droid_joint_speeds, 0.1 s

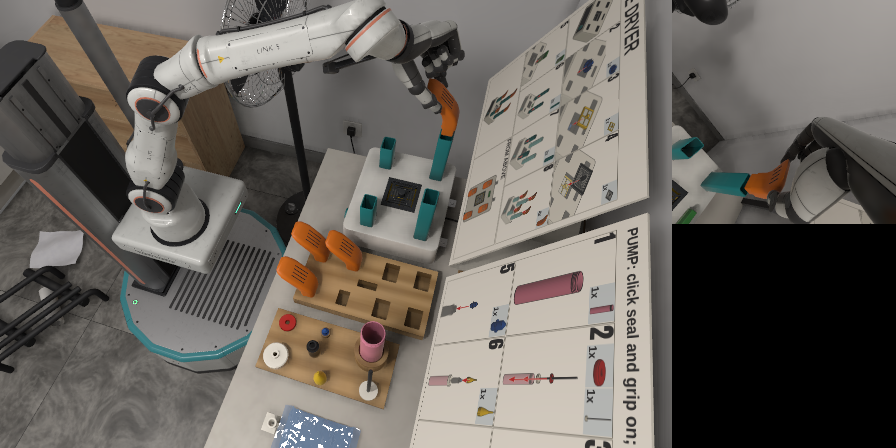R joints -11 17 57 -123 -84 114, 693 239 308, 54 0 -84, 0 100 0, 27, tips 21 33 176, 21 100 178, 9 63 89, -14 60 80, -31 59 73. Torso joints 280. Base. Camera 731 -470 979, -19 46 -87, 95 30 -4

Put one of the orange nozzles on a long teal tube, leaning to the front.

[-0.03, 0.00, -0.01, -0.09, 0.01, 0.07, 0.91, 0.000, 0.000, 0.000, 0.000, 0.000, 0.000, 0.000, 0.000, 0.000, 0.000, 0.000, 0.000, 0.000, 0.000, 0.000, 0.000, 0.000, 0.000, 0.00]
